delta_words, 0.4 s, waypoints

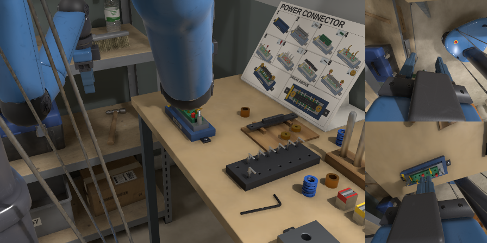R 37 409 925, 0 100 1, 25 1 -97, 4. L -286 440 997, 2 99 11, 21 10 -97, 54. Base. Camera 545, -1 50 87, 100 2 0

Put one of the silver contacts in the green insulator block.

R left 12 down 26 away 33 ccw 10 open 3 L right 1 tipaway 0 B500500500
